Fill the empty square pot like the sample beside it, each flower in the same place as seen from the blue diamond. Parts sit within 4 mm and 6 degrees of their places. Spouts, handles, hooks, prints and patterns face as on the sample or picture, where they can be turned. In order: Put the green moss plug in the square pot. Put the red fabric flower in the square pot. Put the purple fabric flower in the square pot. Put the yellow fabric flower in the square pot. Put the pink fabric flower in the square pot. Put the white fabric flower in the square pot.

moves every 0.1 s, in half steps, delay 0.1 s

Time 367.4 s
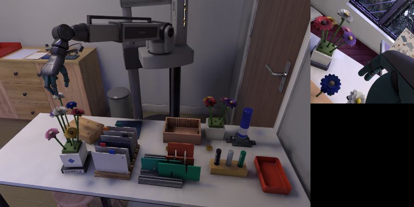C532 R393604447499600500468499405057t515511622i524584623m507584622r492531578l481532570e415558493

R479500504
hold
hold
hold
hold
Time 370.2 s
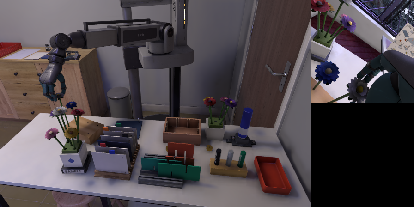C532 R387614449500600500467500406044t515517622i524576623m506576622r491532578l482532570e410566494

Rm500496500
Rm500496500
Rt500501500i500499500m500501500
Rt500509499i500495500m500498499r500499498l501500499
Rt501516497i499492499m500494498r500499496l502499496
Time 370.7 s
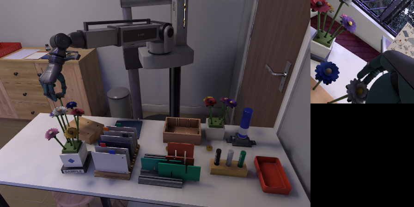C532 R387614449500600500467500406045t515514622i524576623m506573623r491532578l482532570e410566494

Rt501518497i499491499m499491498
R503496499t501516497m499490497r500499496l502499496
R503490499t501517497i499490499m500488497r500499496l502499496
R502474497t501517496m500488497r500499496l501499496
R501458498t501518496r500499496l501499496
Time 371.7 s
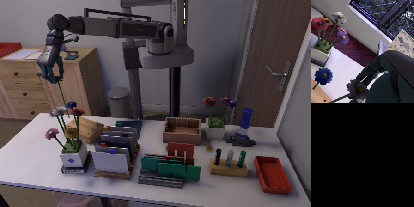C532 R389594456500600500472500404034t515520622i523570623m506569622r492528568l484530559e410551499

R580444524502486501500
R599464502501486498500
R607480488501488498500r500500497l500501500
R611488481502488501500
R612490480500488500500
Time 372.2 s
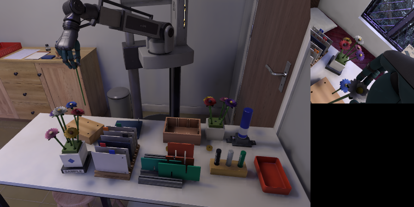C532 R413582459499600500483500401034t515520621i523570623m506569622r492529565l483531557e427541505

R611488481501490498500
R609488480501488498500
R609490480500488500500
R606490481500490500500
R608490482501488498500
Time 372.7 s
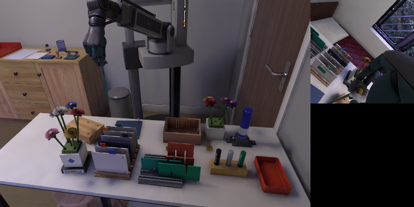C532 R442579455498600500494500400034t515520621i523570623m506569622r492529564l483531557e450538502

R609488480501488498500
R610488479500488500500
R607490479500488500500
R608490482501490498500
R608488482501490498500
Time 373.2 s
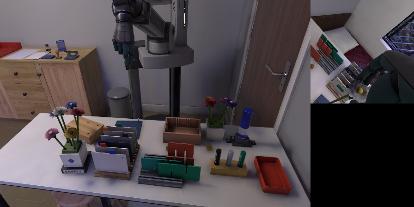C532 R472576450497600501505501400034t515520621i523570623m506569622r492529564l483531557e473536499

R609488480500488500500
R606488481498488499500
R607488479499488497500
R606490481501488498500
R606490481500488500500
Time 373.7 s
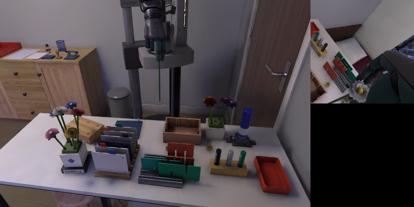C532 R499573446497600500514501401034t515520621i523570623m506569622r492529564l483531557e494533494

R606490481500490500500
R606488481501490498500
R606488481501488498500
R607490479501488498500
R607490479500488500500
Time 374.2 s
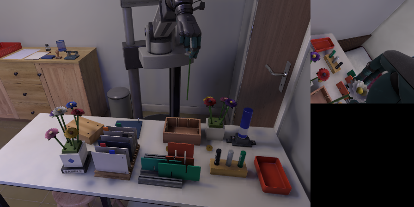C532 R532569441496600501525502403034t515520621i523570623m506569622r492529564l483531557e517530489

R605492480498488499500
R601502483499490497500
R578536486501492498500
R557572488500494500500
R527592492
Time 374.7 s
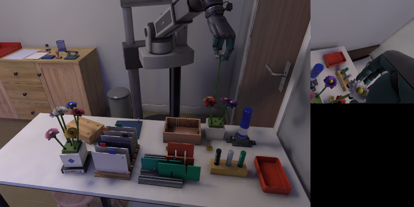C532 R556571437495600501533502406034t515520621i523570623m506569622r492529564l483531557e538530483

R506592497
R496572500
R496546500
R497524498
hold
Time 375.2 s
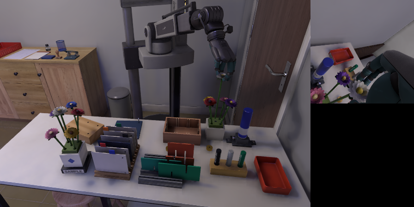C532 R560592437495600500535502406034t515520621i523570623m506569622r492529564l483531557e541548483

hold
R498500499
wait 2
R497500498
hold
R497500498
hold
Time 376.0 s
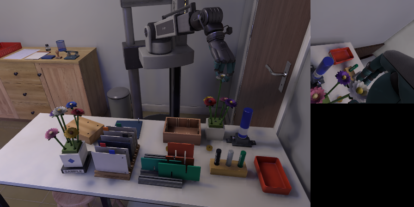C532 R559593436496600500535502406034t515520621i523570623m506569622r492529564l483531557e540549483

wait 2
R499506497502500497500
R502512497503500495500
R499510497
R498504499501500498500
hold
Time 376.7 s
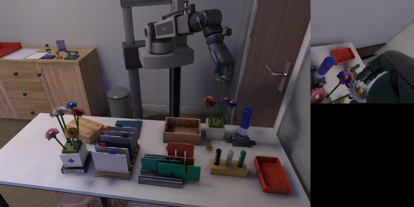C532 R560594436498600501535502406034t515520621i523570623m506569622r492529564l483531557e539550483

hold
R499502497
R499508497
R498512499
R498512499
R499514497
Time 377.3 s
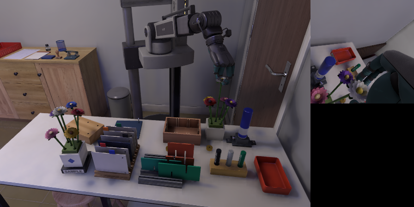C532 R560596436498600502535502406034t515520621i523570623m506569622r492529564l483531557e539551483

R499520497
R499526497
R499530497
R500530500
R500528500
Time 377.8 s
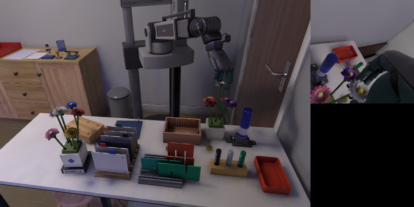C532 R560602436498600502535502406034t515520621i523570623m506569622r492529564l483531557e539556482

R499528497
R497526496
R498520499
R498512499
R499510497
